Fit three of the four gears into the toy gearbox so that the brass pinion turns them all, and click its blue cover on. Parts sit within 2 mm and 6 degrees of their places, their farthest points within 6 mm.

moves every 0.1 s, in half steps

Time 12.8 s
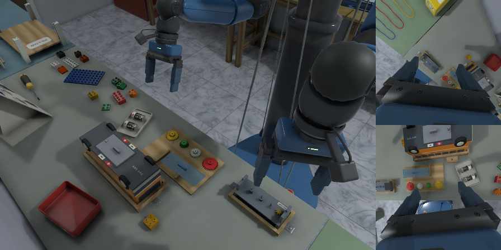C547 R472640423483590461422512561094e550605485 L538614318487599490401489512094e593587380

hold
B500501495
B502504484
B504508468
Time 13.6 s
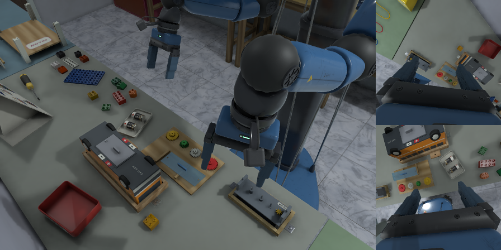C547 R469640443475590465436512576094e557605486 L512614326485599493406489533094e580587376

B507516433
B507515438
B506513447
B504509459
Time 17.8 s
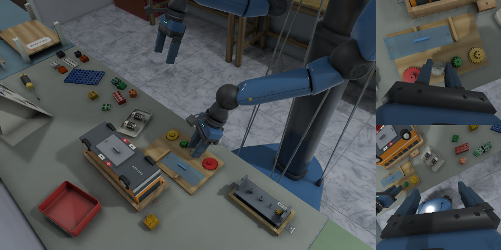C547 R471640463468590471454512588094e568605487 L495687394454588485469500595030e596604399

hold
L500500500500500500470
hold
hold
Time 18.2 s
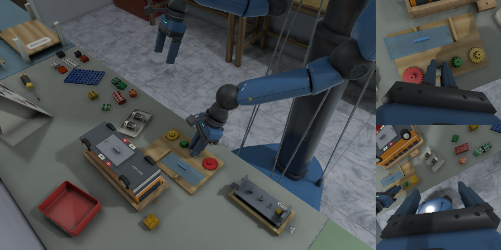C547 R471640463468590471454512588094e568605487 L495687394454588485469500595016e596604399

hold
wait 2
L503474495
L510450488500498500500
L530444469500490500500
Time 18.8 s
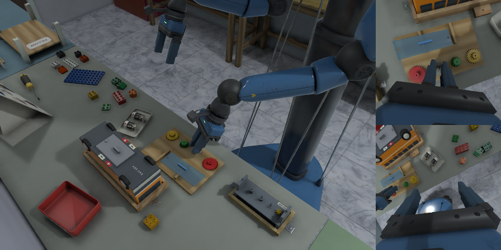C547 R471640463468590471454512588094e568605487 L497680392454588484468500595016e599605399

L549448450500480500500
R502498500 L561452438500474500500
L566454431500472500500
L568460429498472500500
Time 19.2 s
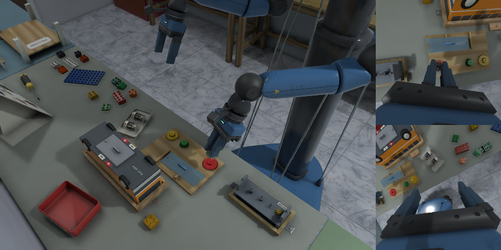C547 R471640463468590471454512588094e568605487 L508670380457588478453499588016e612606398

L569466426498470500500
L573476424500470498500
L575484423500470498500
L577494421498470500500
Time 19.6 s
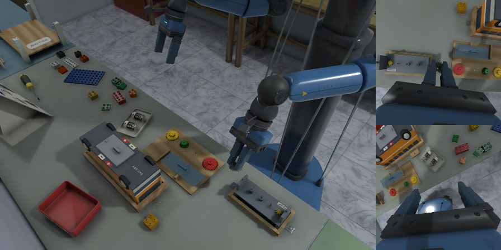C547 R471640463468590471454512588094e568605487 L526664362464588468433499574016e623606400

L577504421498468500500
L573512426500468498500
L570516430500468498500
L559522440498474500500
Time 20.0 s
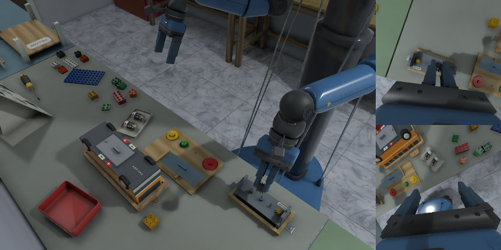C547 R471640463468590471454512588094e568605487 L540666348472588461419499558016e628605405

L545526452498482500500
L528532471
L514534488
L505522495
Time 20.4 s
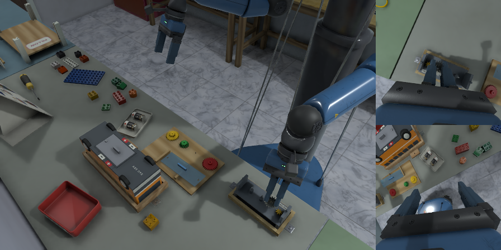C547 R471640463468590471454512588094e568605487 L547673341475588459414500552016e628605406

hold
hold
L500498502500498500500
hold
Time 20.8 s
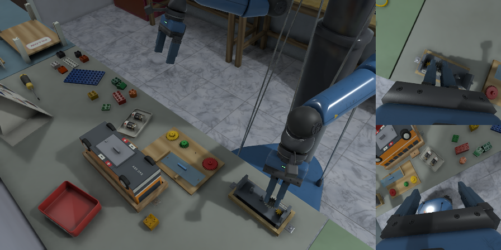C547 R471640463468590471454512588094e568605487 L547674341475587458414500551016e628605406

hold
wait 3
L500502500
L502506500
L502508502
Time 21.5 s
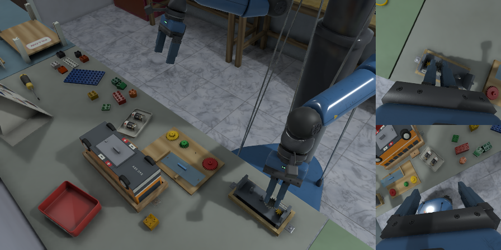C547 R471640463468590471454512588094e568605487 L547675341475587458414500551016e628605406

L500510502
L500512500
L500510500
L500510500
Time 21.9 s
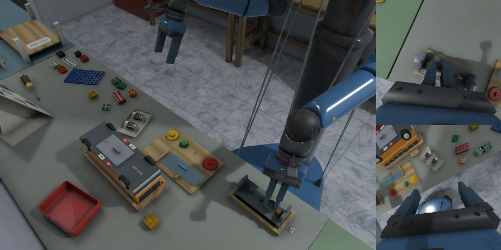C547 R471640463468590471454512588094e568605487 L547677341475587458414500551016e627605406

L500510500
L500510500
L500510500
L500510500
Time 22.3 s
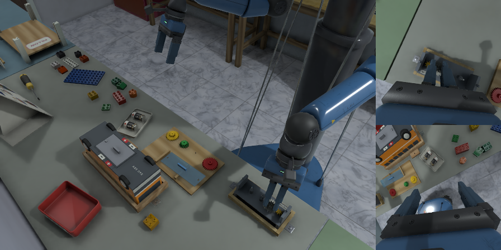C547 R471640463468590471454512588094e568605487 L547680341475587458414500551016e627605406

hold
L500502500
hold
hold
L500502500500500500510
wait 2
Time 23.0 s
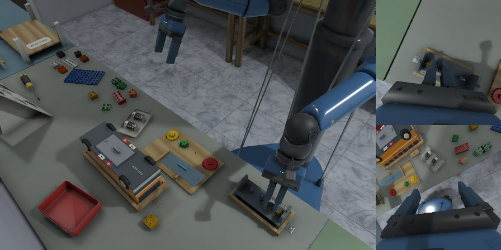C547 R471640463468590471454512588094e568605487 L547680341475587458414500551016e627605406

hold
hold
hold
L498486502
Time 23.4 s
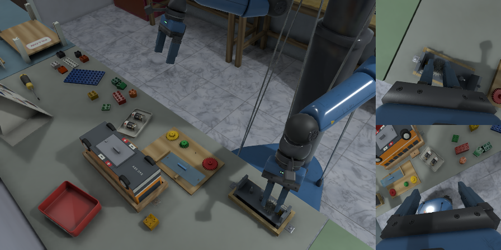C547 R471640463468590471454512588094e568605487 L547680341475587458414500551026e627605406

L497460505
L484446515500504500503
L463450534500512500500
L446464553500520500506
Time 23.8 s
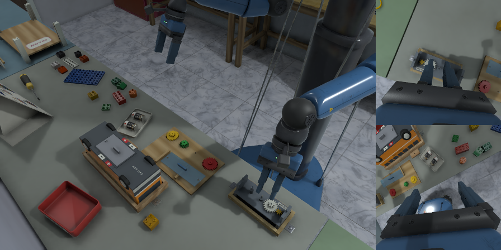C547 R471640463468590471454512588094e568605487 L541669346472587460417500556031e628605405

L432480567498528502500
L425492575498532502503
L421498577500532502500
L419500580500532502500
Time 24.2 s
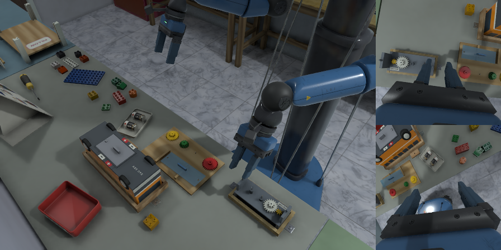C547 R471640463468590471454512588094e568605487 L525668363463586466433500574035e625606401

L419500580500532502500
L419504580500532502504
L419506580501532504500
L420508582501532504500
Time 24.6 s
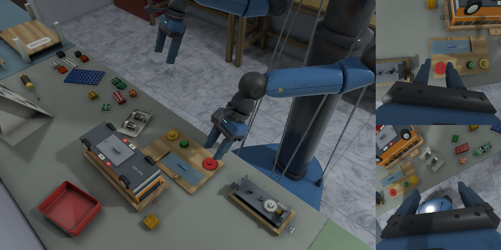C547 R471640463468590471454511588094e568605487 L510668378455586474449499586039e615606398

L422512581500530502500
L421514579500530502500
L421516579500532502500
L423516579498532502500
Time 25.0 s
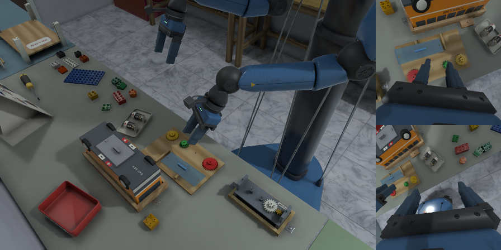C547 R471640463468590471454511588094e568605487 L490672398449585486474500597039e600605399

L427518574498532502500
L434520567500530502500
L446522557500524502500
L462526540500514502500
